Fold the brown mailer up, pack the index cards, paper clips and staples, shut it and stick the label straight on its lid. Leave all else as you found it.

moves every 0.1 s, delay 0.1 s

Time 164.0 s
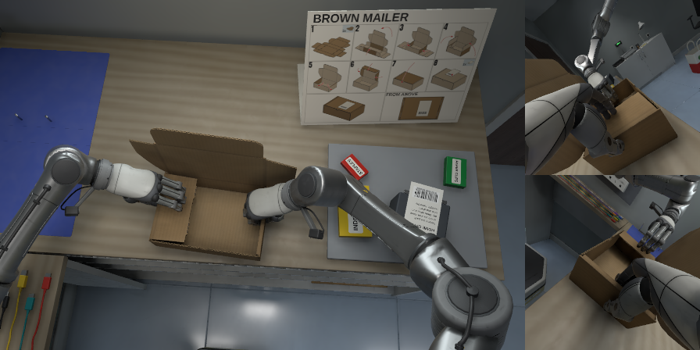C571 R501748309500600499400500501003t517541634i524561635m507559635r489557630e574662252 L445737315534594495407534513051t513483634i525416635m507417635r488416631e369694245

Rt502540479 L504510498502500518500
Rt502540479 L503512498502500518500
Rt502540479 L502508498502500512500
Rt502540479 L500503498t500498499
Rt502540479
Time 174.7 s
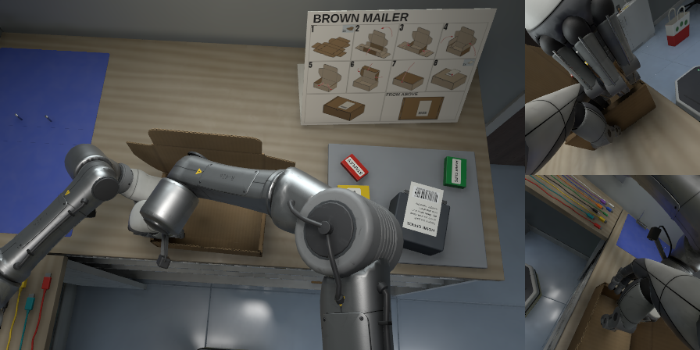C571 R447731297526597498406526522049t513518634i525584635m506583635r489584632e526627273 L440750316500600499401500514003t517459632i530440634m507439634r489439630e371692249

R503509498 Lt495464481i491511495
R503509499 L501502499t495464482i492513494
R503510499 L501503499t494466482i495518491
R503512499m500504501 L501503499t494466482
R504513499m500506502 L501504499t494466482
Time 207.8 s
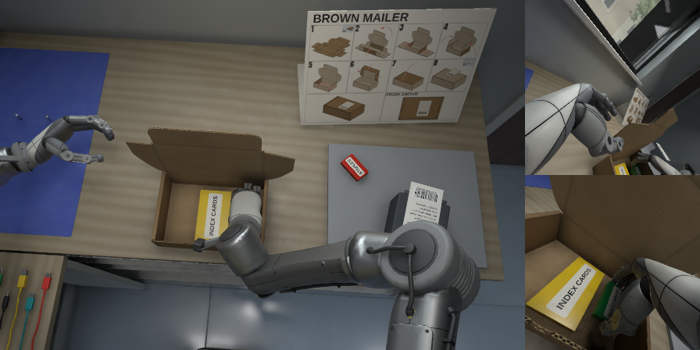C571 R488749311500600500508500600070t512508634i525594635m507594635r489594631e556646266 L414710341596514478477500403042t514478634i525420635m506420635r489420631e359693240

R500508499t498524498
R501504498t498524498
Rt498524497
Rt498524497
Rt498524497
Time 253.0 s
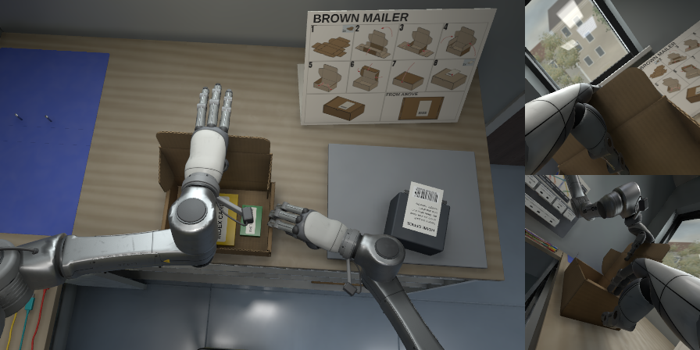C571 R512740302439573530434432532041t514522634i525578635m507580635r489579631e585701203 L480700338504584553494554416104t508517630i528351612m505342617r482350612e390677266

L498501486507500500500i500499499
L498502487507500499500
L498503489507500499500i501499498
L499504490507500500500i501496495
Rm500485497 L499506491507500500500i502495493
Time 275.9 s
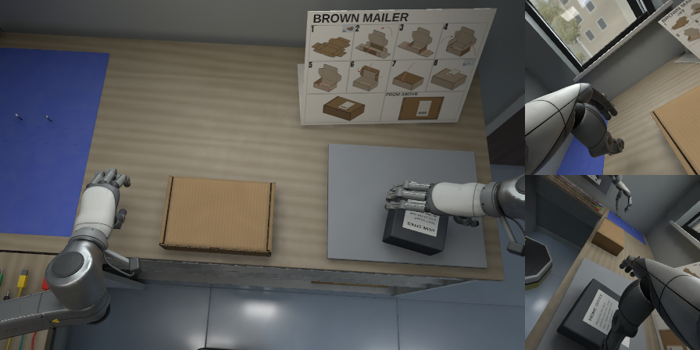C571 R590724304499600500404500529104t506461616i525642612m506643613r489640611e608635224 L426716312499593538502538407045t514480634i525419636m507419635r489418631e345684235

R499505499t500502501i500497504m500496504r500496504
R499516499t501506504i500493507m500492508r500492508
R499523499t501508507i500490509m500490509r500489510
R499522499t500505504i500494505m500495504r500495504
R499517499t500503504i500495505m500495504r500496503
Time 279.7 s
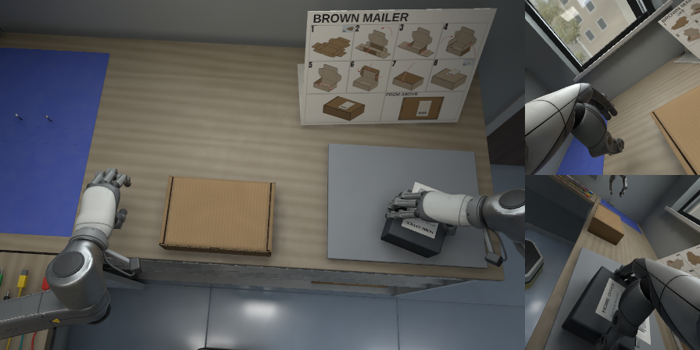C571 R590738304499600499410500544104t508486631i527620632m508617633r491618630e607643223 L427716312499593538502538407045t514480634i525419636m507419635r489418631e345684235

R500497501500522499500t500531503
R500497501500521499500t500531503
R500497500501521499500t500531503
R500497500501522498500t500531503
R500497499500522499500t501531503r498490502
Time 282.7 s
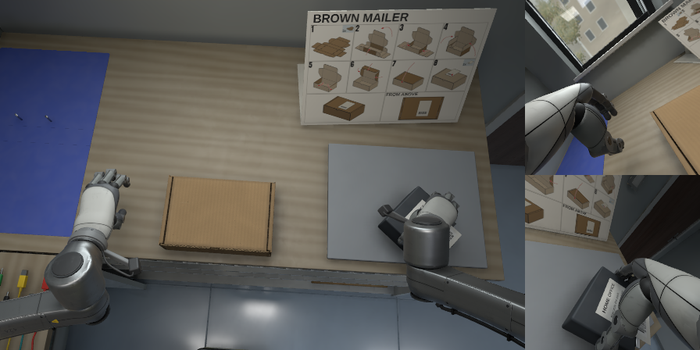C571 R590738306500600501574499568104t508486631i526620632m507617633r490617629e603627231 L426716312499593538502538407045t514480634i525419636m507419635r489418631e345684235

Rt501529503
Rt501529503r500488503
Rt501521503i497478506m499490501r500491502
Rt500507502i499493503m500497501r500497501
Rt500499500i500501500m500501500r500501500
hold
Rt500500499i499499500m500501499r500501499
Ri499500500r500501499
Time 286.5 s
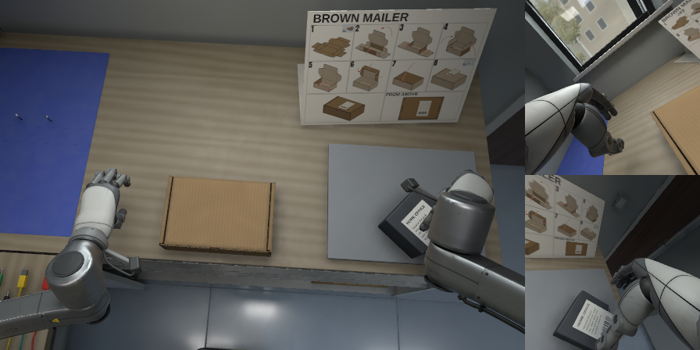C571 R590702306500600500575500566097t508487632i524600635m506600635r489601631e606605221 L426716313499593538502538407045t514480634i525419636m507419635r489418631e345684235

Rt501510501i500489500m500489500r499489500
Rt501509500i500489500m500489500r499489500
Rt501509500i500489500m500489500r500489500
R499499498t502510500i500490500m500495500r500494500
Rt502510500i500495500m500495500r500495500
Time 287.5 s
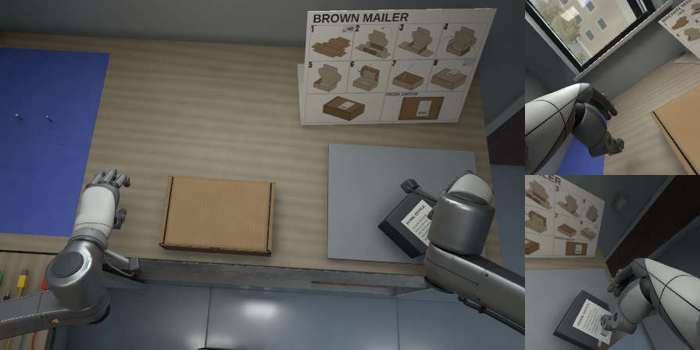C571 R589702306500600500575500566042t513519634i524577635m506577635r489578631e606605221 L426716312499593538502538407045t514480634i525419636m507419635r489418631e345684235

R494507505500495504500t500501500i501500500m500500501
R492510508500493506500m500501500e502511502
R490513510501490508500t500508499i500498500m500498499
R489516512502487510500t500500501i500502501m500501500
R487517514504484512500t500501500i499500500m500500501e504520500
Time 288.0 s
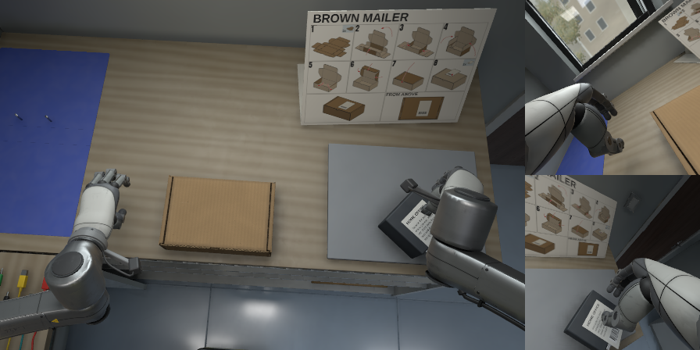C571 R586707310491600499567506574034t514525633i525575635m506576635r489577631e607609221 L426716312499593538502538407045t514480634i525419636m507419635r489418631e345684235

R486517514506482513500t499496501i500503500m500502501e506525497
R487517514508481513500e506526496
R489514513510480514500e505528497
R491512511513479514500e506532494
R495508508516478513500e507533490
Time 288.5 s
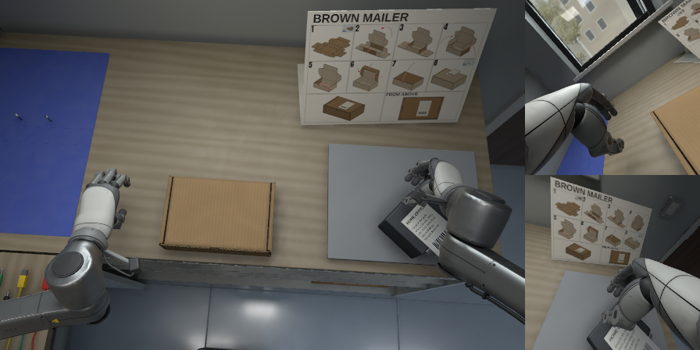C571 R578717318469595502537510592036t514524634i525576635m506577636r489577631e609620220 L426716312499593538502538407045t514480634i525419636m507419635r489418631e345684235

R501505504519479512500
R507502499522480511500
R513499493524481510500e505534485
R520497486526484508500
R525495480528486506500
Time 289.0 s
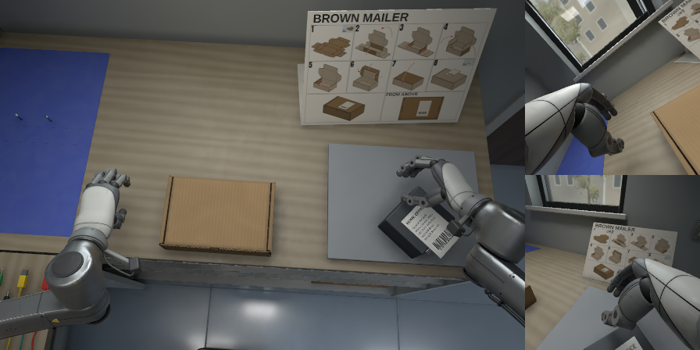C571 R579719320447583516499480598036t514524634i525576635m506577636r489577631e613637213 L426716312499593538502538407045t514480634i525419636m507419635r489418631e345684235

R530495473528488505500
R533493468528490503500e502529478
R535492463528493501500e502528476
R535491458527494500500e501525475
R533490456526495500500
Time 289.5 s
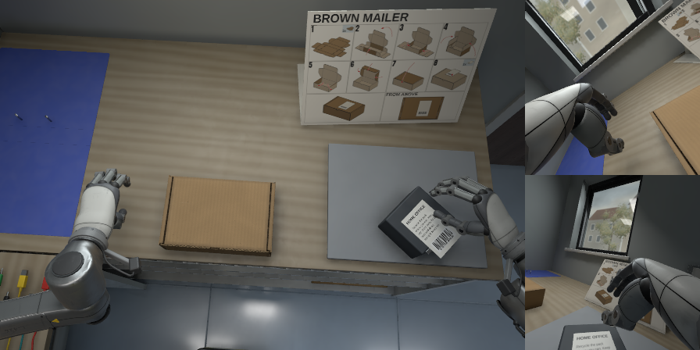C571 R595715307437565542483435574036t514524634i525576635m506577636r489577631e615650200 L426716312499593538502538407045t514480634i525419636m507419635r489418631e345684235

R531491456524497499500
R528491458521498498500
R524491461518499498500
R520492465515499498500e499514486
R515493471512499498500
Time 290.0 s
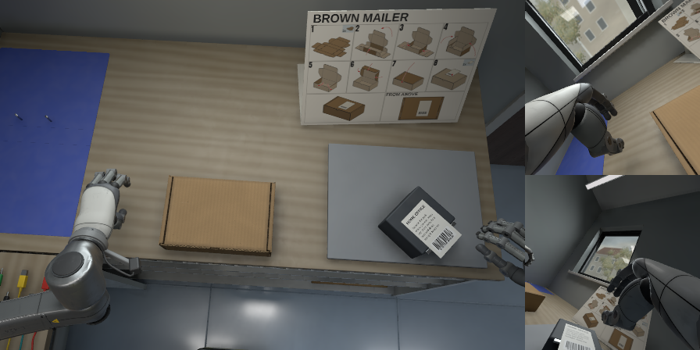C571 R612710286437546562477412541036t514524634i525576635m506577636r489577631e616657189 L426716312499593538502538407045t514480634i525419636m507419635r489418631e345684235

R510495478509499499500
R505496487506499500500
R501498494
hold
R499498499500500500500
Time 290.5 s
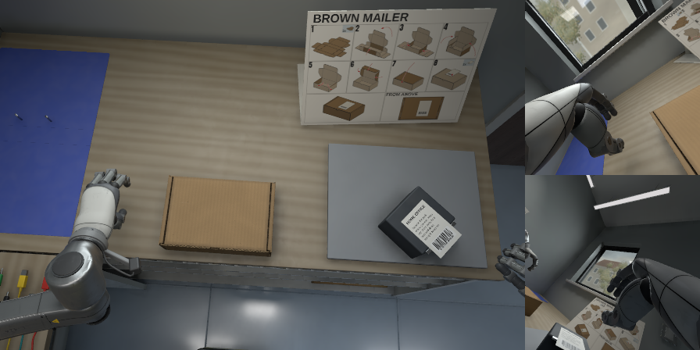C571 R617707277437537568475407527036t514524634i525576635m506577636r489577631e616661184 L426716312499593538502538407045t514480634i525419636m507419635r489418631e345684235

hold
hold
R498499499
Re500494507
Re501490511
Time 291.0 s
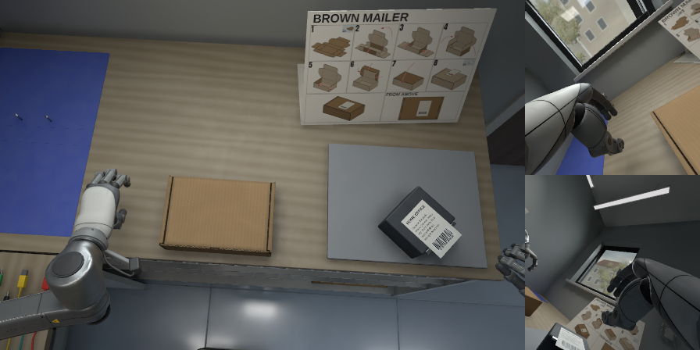C571 R617707277437537568475407527036t514524634i525576635m506577636r489577631e616661184 L427716312499593538502538407045t514480634i525419636m507419635r489418631e345684235

Re501490511
hold
hold
hold
R494520503
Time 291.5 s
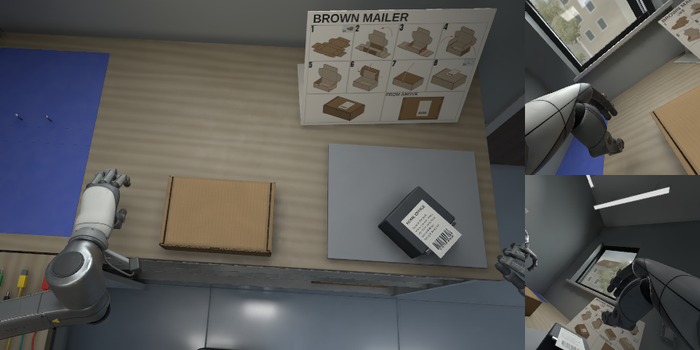C571 R617707277437537568475407527036t514524634i525576635m506577636r489577631e617657188 L426716312499593538502538407045t514480634i525419636m507419635r489418631e345684235

R490542508
R488553511
R488550512500500499500
R485538514
R483525514
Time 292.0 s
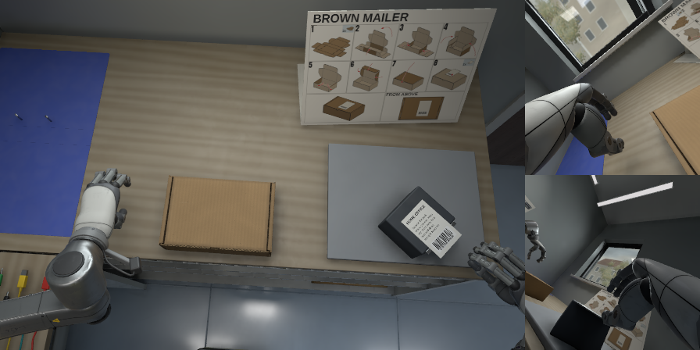C571 R613730282436537568474407527036t514524634i525576635m506577636r489577631e606679198 L427716313499593538502538407045t514480634i525419636m507419635r489418631e345684236

R488511509
hold
R499499499
hold
hold
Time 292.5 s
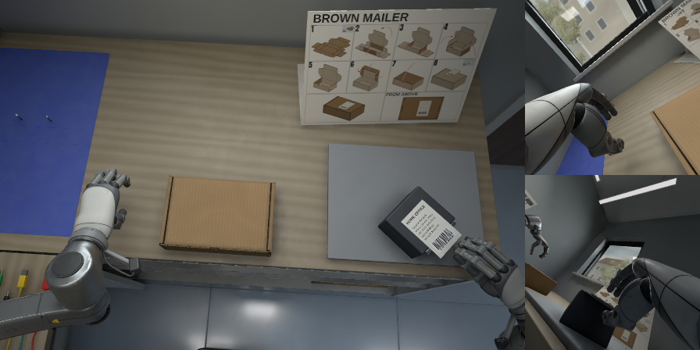C571 R609735285437538568474407527036t514524634i525576635m506577636r489577631e596689205 L426716312499593538502538407045t514480634i525419636m507419635r489418631e345684235

hold
hold
R497497499
hold
hold
hold
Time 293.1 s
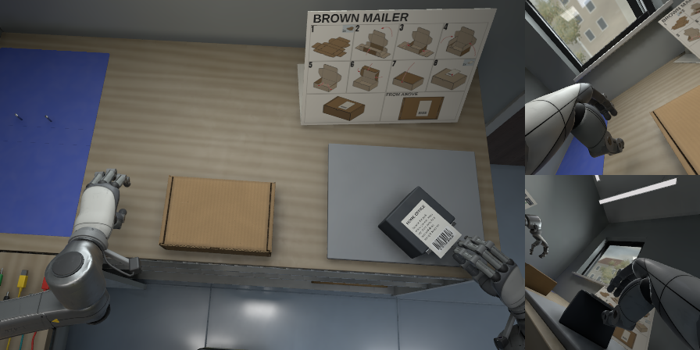C571 R609734286437538568474407527036t514524634i525576635m506577636r489577631e597688204 L426716312499593538502538407045t514480634i525419636m507419635r489418631e345684235

hold
R493498504
R487498510
R485499512500499500500
R487499511
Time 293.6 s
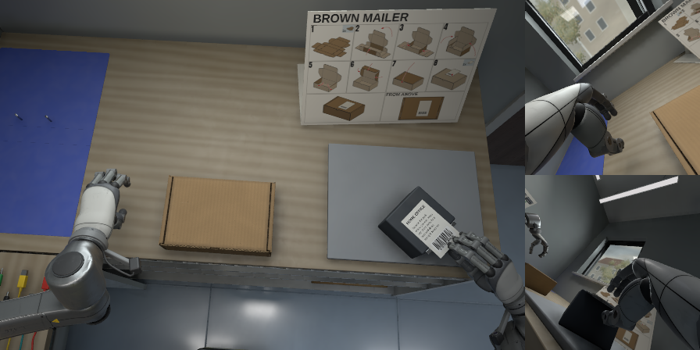C571 R607735288437538568474407527036t514524634i525576635m506577636r489577631e598687204 L426716312499593538502538407045t514480634i525419636m507419635r489418631e345684235

R491498507
hold
hold
hold
hold
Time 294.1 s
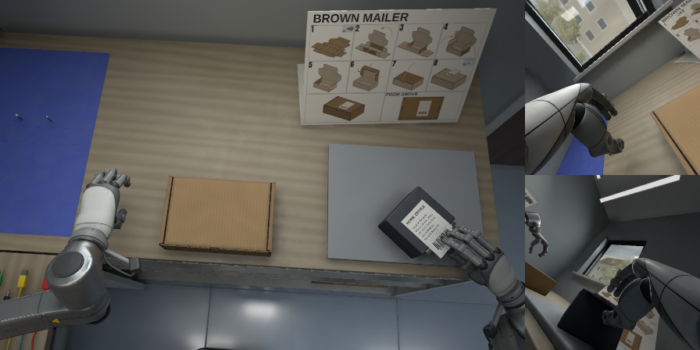C571 R603735291436538567474407527036t514524634i525576635m506577636r489577631e598686205 L426716312499593538502538407045t514480634i525419636m507419635r489418631e345684235

hold
Rt501504500i500498500m500496500r500497500
Rt501505500i500496500m500495499r500495500
Rt501505500m500495499r500495500
Rt501504500i500496500m500495500r500495500
Rt501503500i500496500r500495500
Rt501503500m500496500r500495500
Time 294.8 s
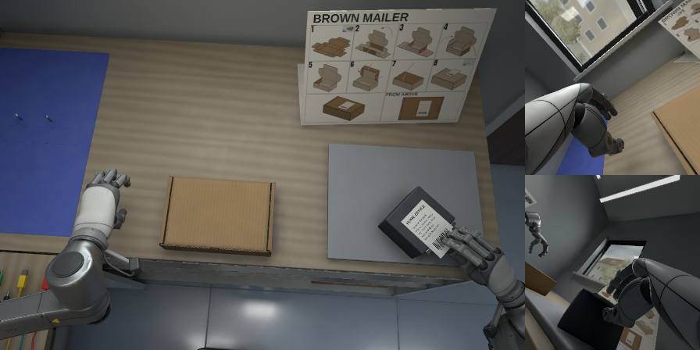C571 R603735291436538567474407527025t515530634i525572635m506571635r489572631e598687205 L426716312499593538502538407045t514480634i525419636m507419635r489418631e345684235

Rt501503500i500496500m500495500r500495500
Rt501503500i500496500m500495500r500495500
Rt501503500i500496500m500495500r500495500
Rt501504500i500496500m500495500r500495500
Ri500496500m500495500r500495500
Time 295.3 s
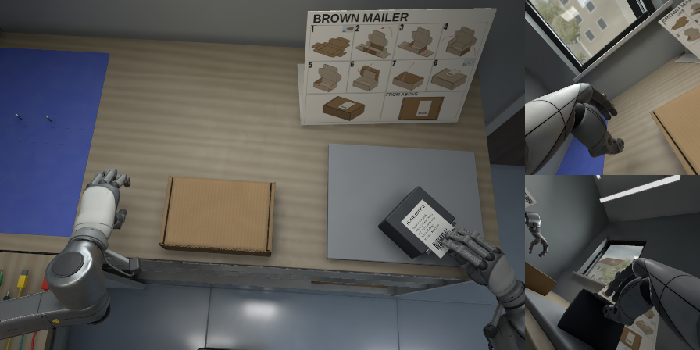C571 R603735291436538567474407527015t516534634i525566635m506564635r489564631e598687205 L426716312499593538502538407045t514480634i525419636m507419635r489418631e345684235

Rt501504500i500496500m500495500r500495500
Rt501504500i500496500m500495500r500495500
Ri500496500m500496500
Rt501504500i500496500
Rt500499500i500495500m500500499
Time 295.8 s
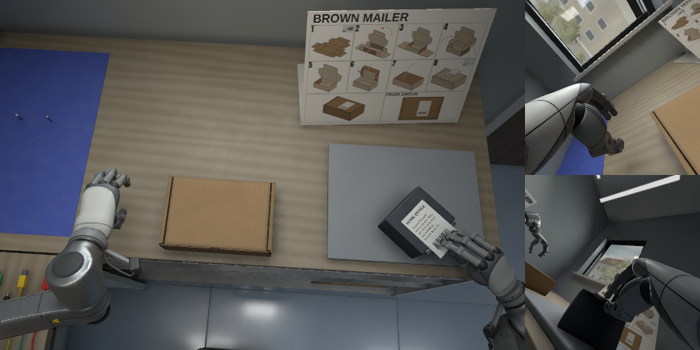C571 R603735291436538567474407527003t517539634i525560635m506557636r489557631e598686205 L426716312499593538502538407045t514480634i525419636m507419635r489418631e345684235

Rt500502500i499500500m500498499r500498500
Rt500506498i499499499m500497499r500497500
Rt501511496i499497498m500496498r500497500
Rt501511496m500496498r500497499
R498497499t501511497i499496499m500495498
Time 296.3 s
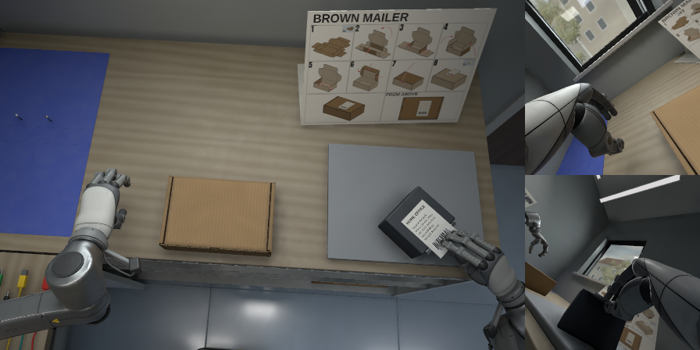C571 R603735291436538567474407527000t517541634i524557635m506556636r489554632e598686206 L426716312499593538502538407045t514480634i525419636m507419635r489418631e345684235

R499494499t501510497r500496498
R499491499t501510497
R499489499t501510497m499495498
R499486498t500510497i500496498r500498499e512483495
R500482497t500510497e515478493
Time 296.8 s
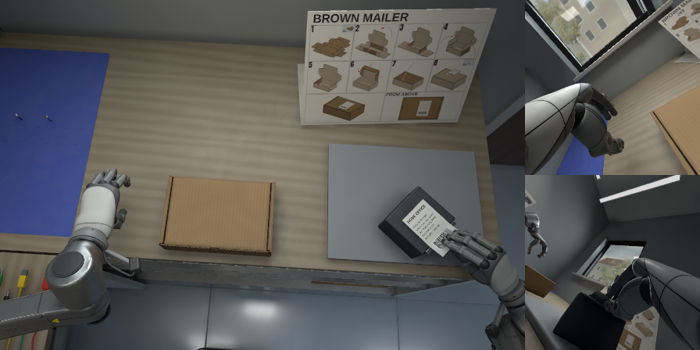C571 R603732292436538567474407527000t517542634i524556635m507555635r489552631e601683203 L426716312499593538502538407045t514480634i525419636m507419635r489418631e345684235

R501477496t500509497
R501475496t500509497i499495498
R501469496t500509497
R499464496t500509497
R488467496500502500500t500509497
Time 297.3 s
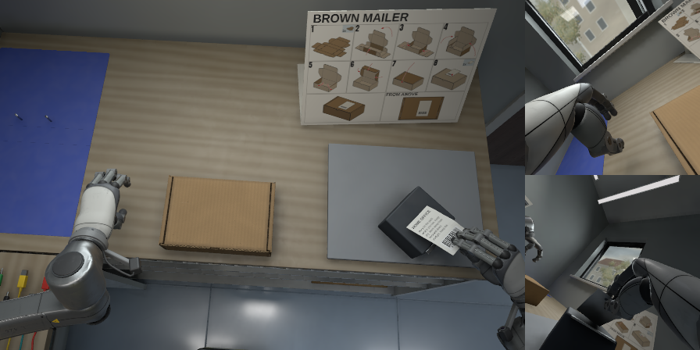C571 R604720290436538567474407527000t517543634i524556635m506555636r488551630e610669197 L427716312499593538502538407045t514480634i525419636m507419635r489418631e345684235

R470476498500506500500t500509497
R454486498501509500500t500509497e511476481
R446494498501509500500t500509497
R444499499500509500500t500509497
R444500500500510500500t499509497
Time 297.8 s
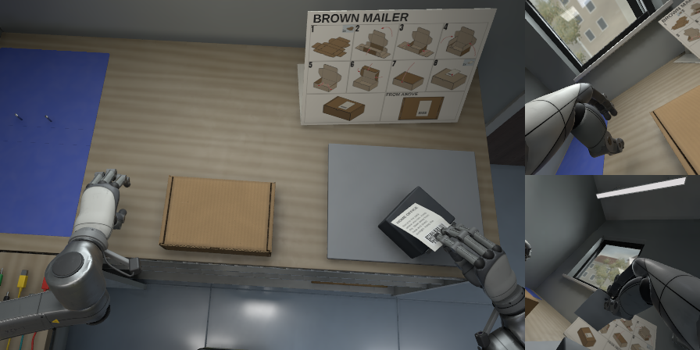C571 R588710290444538574477407530000t517543634i524556635m506555636r488551630e618654186 L426716312499593538502538407045t514480634i525419636m507419635r489418631e345684235

R444501499500510500500t499509497
R444501499500510500500t499509497e496515498
R443500499500510500500t499509497e494520501
R443500499500510500500t499508497e492525502
R444500499500510500500t499508497
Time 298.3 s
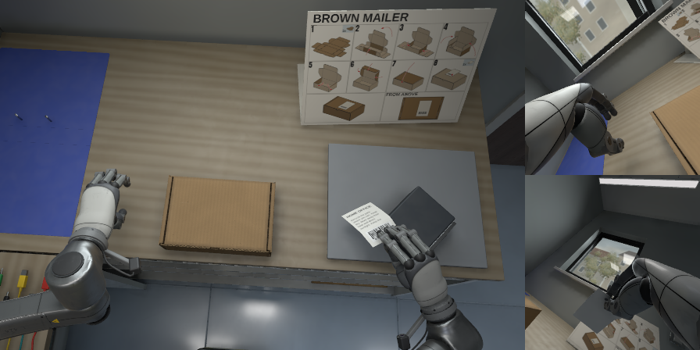C571 R562710291458537583483407533000t517543634i524556635m506555636r488551630e616660182 L426716312499593538502538407045t514480634i525419636m507419635r489418631e345684235

R444499500500509499500t499509497
R444500500500509499500t499509497
R444500500500510500500t499509497e477541516
R444500499500510500500t499509497e472541520
R444500500500509499500t499508497e467543520
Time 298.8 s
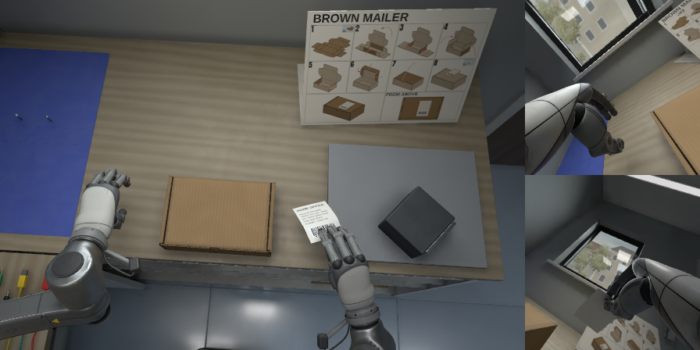C571 R529711292476537590491407536000t517543634i524556635m506555636r488551630e607680187 L426716312499593538502538407045t514480634i525419636m507419635r489418631e345684235

R445500500500509499500t499508497e460545519
R445500500499510500500t499508497e454546519
R444499500500510500500t499509497e447544518
R444500500500510500500t499509497e442541516
R445500500500509500500t498509497
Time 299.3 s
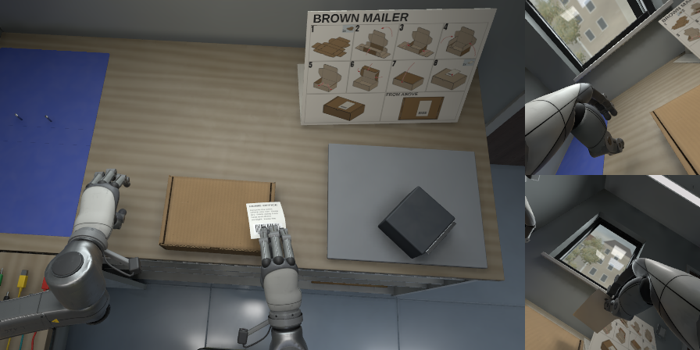C571 R500711293493537592497407537000t517543634i524556635m506555636r488551630e584704196 L426716312499593538502538407045t514480634i525419636m507419635r489418631e345684235

R445500500500509500500t498509497
R457500500500507500500t498509497
R479499499500504500500t498509497
Rt498508497
Rt498508497
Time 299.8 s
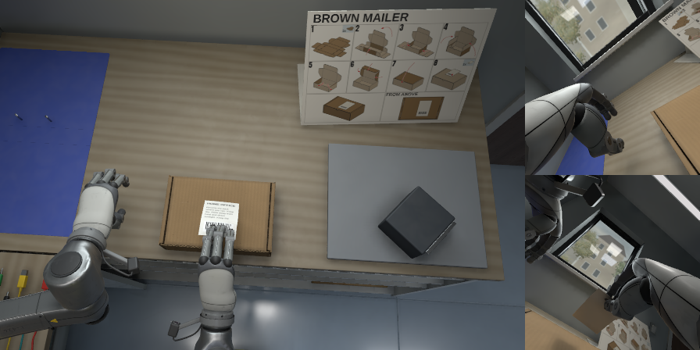C571 R477712293506538592502407537000t517543634i524556635m506555636r488551630e556718201 L426716312499593538502538407045t514480634i525419636m507419635r489418631e345684235

R503500499500499500500t498508497
R501505501499499499500t498509497 L505499500498504501500
R499514505497500496500t498509497 L512498502494510502500
R499519507495501495500t498509497 L518498503491514503500
R500519508494500496500t498509497 L521497503491516503500
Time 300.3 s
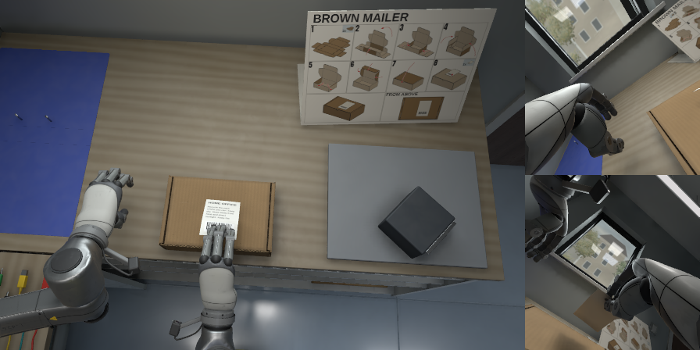C571 R477714294507539592501408539000t517543633i524556635m506555635r488551630e556718201 L428716313500593536498536407045t514480634i525419636m507419635r489418631e345682237

R501517507491500497500t498508497 L521496502491517503500
R501513506488500499500t498508497 L521496502490516503500e503476522
R501510506486500501500t498508497e501496513 L521497502490516503500e506475523
R502507506485500501500t497509497 L521497503490516503500
R501506506484500501500t497509497 L521497503490516503500
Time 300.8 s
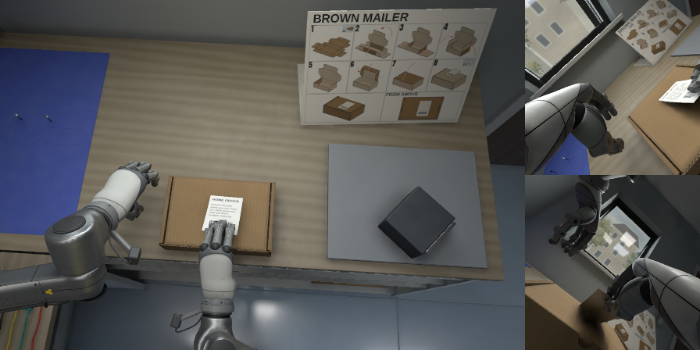C571 R477724298510553585496415553000t517543633i524556634m506554635r488551630e556718205 L438715314501598518469518407045t514480634i525419636m507419635r489418631e348671248

R501506506484500502500t497509497 L521497503491516502500
R501504504488500501500t497508497 L521497503491516502500
Rt497508497 L521497503490516503500
Rt497508497 L522497502490516503500
Rt497509497 L522497502491516503500
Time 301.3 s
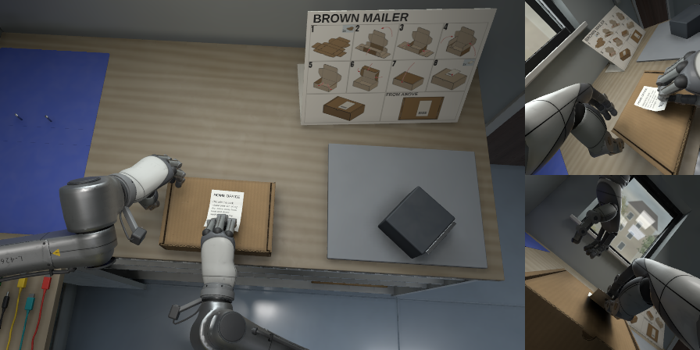C571 R477728301509572569498431572000t517543633i524556634m506554635r488551630e556715210 L450715316498600499439497421045t514480634i525419636m507419635r489418631e355660260

Rt497509497 L522498502491516503500
Rt497508497 L522499502492516503500
Rt497508497 L524502502493517502500
Rt497508497 L525506501494517502500
Rt497508497 L526511499497518502500
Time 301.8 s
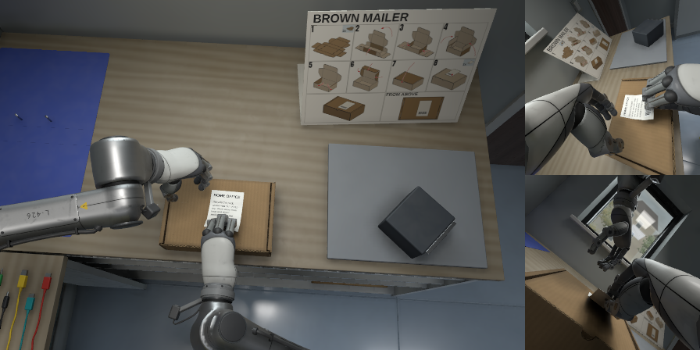C571 R477728301509572569498431572000t517543633i524556634m506554635r488551630e556715211 L462715317489598485419482445045t514480634i525419636m507419635r489418631e368651270

R500499499t497508497 L528516497499518501500
Rt497508497 L522514497500514500500
Rt497508497 L510506498
Rt496508497 L502500499
Rt496508497m500496498 L499499499501500499500
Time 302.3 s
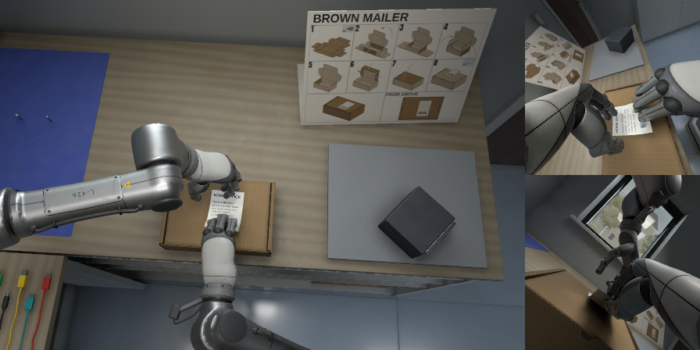C571 R478728301509572569498431572000t517542633i524556634m506554635r488551630e556715211 L473722316483597485407479468045t514480634i525419636m507419635r489418631e382653275

Rt496509497
Rt496509497 L499499499500500500500
Rt496509497 L500499499
Rt496508497
Rt496508497
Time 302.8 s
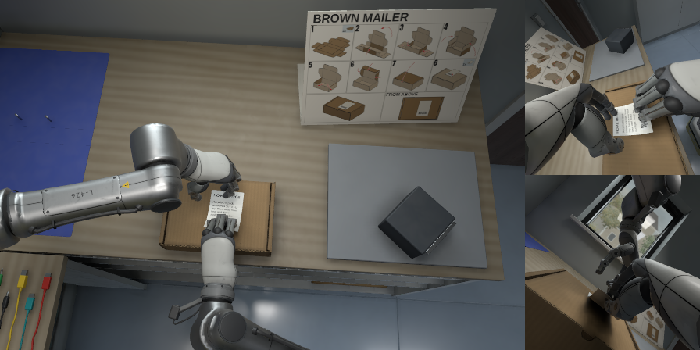C571 R477728301509572569498431572000t517542633i524556634m506554635r488551630e556715211 L473722317484598485407480468045t514480634i525419636m507419635r489418631e382653274

Rt496508497
R501500499t496508497 L500499498
R502500499t496508497
Rt496508497 L500499498
Rt496509498
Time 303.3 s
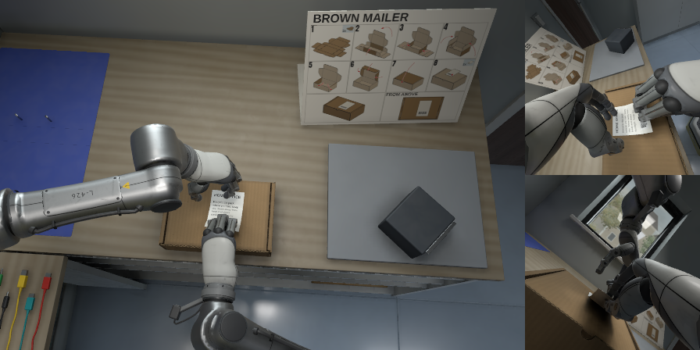C571 R478728301509572569498431572000t517542633i524556634m506554635r488551630e556715210 L473722316484598485407480468045t514480634i525419636m507419635r489418631e382653274

Rt496509498
Rt496509497 L500500499
Rt496508497 L500507499
Rt496508497 L500516498e504507499
Rt496508497 L500521498
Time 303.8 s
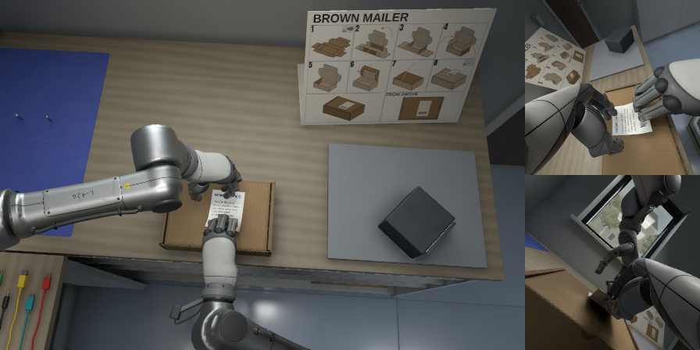C571 R478728301509572569498431572000t517543634i524556634m506554635r488551630e556715210 L473723316484598485407480468045t514480634i525419636m507419635r489418631e382654274

Rt496508497 L500519499
Rt496508497 L501514499
Rt496508497 L500510499
Rt496508497 L500508499
Rt496508497 L500507499
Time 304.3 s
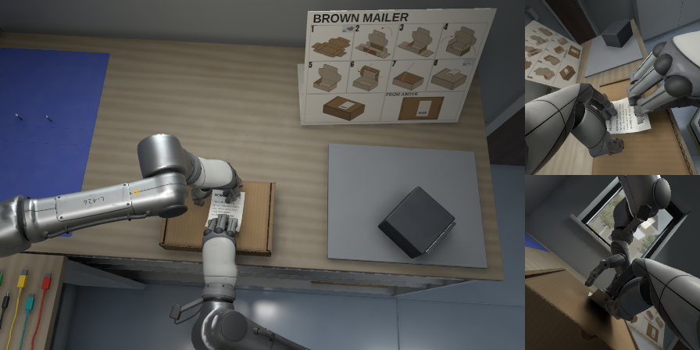C571 R478728301509572569498431572000t517542634i524556634m506554635r488551630e556715210 L473732316484597485407479468045t514480634i525419636m507419635r489418631e384658273

Rt496508497 L499505498
Rt496509497 Lm499497501
Rt496509497 Li500498500
Rt496509497 Lm499496502
Rt497507498i499497499m500497499 Li501498500
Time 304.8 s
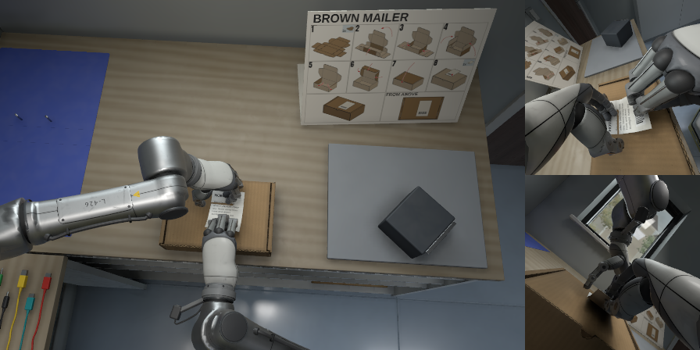C571 R478728301509572569498431572000t517542634i524556634m506554635r488551630e556715210 L474733316484598486407481468043t514480634i524420635m507421634r489418631e384659273

Rt499503499i500499499m500499499 Lm500495502
Rt500499500i500501500m500501500 Li501498500
Rr500501500 Li500498501m500494503
Rt500499500i500501500m500501500r500502500
R500500499t500499500i500501500m500501500 Li500497501m500493503
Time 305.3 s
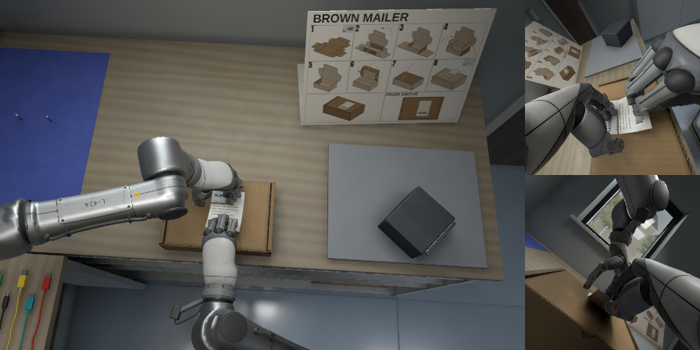C571 R478728301509572569498431572000t517542634i524557634m506555636r488551630e556715210 L473733316485598486407481468044t514480634i525420635m506421634r489418631e384659273

Rt500497500i500503500m500503500r500503500
Rt499492500i500507501m500508500r500508500 L499504499
Rt498487500i500511501m500513500r500515501 Lm500493503
Rt498487500 Li500497500m500492503
Rt498489500r500509501
